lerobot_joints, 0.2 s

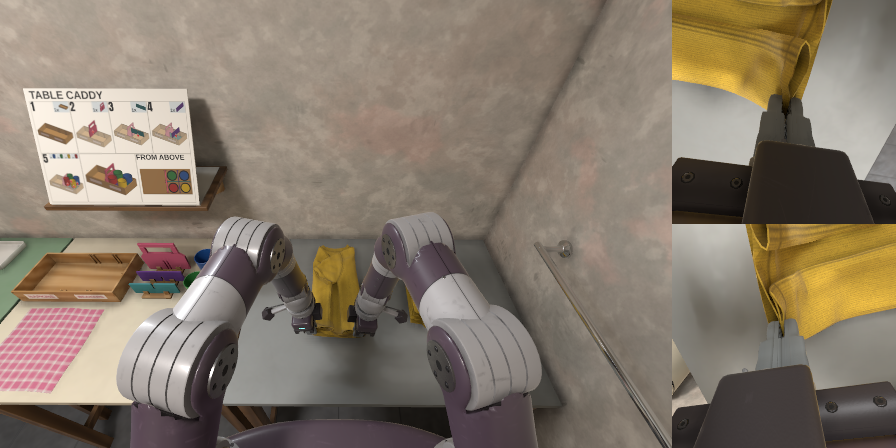R joints -15 42 33 92 34 13 -108, 420 -62 861, 2 13 -99, 100 -1 2, 3. L joints -14 37 42 85 31 14 -106, 426 72 865, 3 -14 -99, -100 0 -3, 6. Torso joints 788. Base. Camera 26 0 1668, 72 0 -70, 0 -100 0
{"right_j1.pos": -15.2, "right_j2.pos": 41.9, "right_j3.pos": 32.6, "right_j4.pos": 91.7, "right_j5.pos": 34.4, "right_j6.pos": 12.7, "right_j7.pos": -107.9, "right_grip.pos": 3, "left_j1.pos": -13.6, "left_j2.pos": 36.6, "left_j3.pos": 41.7, "left_j4.pos": 85.4, "left_j5.pos": 30.6, "left_j6.pos": 14.3, "left_j7.pos": -106.0, "left_grip.pos": 7, "t1.pos": 787.8, "forward.pos": 0.0, "left.pos": 0.0, "turn_left.pos": 0.0}

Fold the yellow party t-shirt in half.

{"right_j1.pos": -14.8, "right_j2.pos": 43.1, "right_j3.pos": 28.0, "right_j4.pos": 93.0, "right_j5.pos": 28.8, "right_j6.pos": 15.6, "right_j7.pos": -102.4, "right_grip.pos": 1, "left_j1.pos": -13.3, "left_j2.pos": 37.2, "left_j3.pos": 38.4, "left_j4.pos": 86.2, "left_j5.pos": 26.6, "left_j6.pos": 17.1, "left_j7.pos": -102.5, "left_grip.pos": 8, "t1.pos": 787.8, "forward.pos": -0.1, "left.pos": 0.0, "turn_left.pos": 0.0}
